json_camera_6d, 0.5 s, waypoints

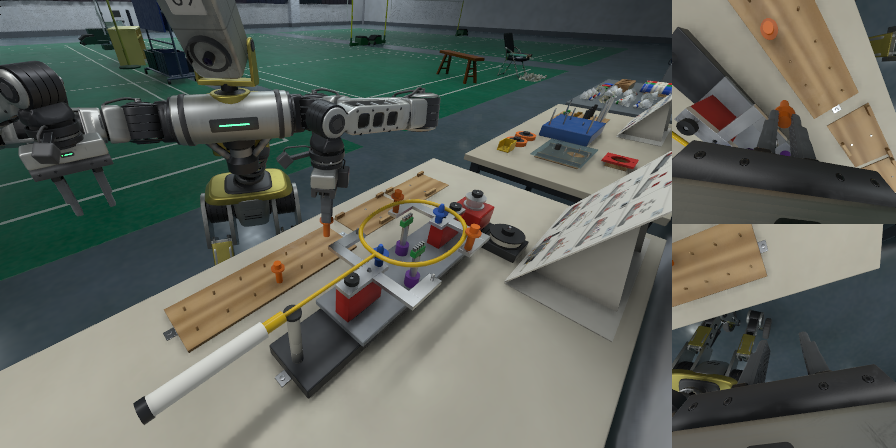R -460 -39 579, -1 81 58, -76 37 -53, 42. L -20 -22 680, -1 82 58, 12 -57 81, 17. Base. Camera 559, 1 -81 -58
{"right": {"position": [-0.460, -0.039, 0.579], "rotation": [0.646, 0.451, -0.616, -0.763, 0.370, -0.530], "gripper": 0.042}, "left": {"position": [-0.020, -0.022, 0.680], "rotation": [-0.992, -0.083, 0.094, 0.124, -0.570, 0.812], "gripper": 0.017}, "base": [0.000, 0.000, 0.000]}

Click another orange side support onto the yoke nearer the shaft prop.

{"right": {"position": [-0.460, -0.039, 0.579], "rotation": [0.646, 0.451, -0.616, -0.763, 0.369, -0.530], "gripper": 0.042}, "left": {"position": [0.045, -0.069, 0.639], "rotation": [-1.000, 0.007, -0.031, -0.029, -0.581, 0.813], "gripper": 0.000}, "base": [0.000, 0.000, 0.000]}
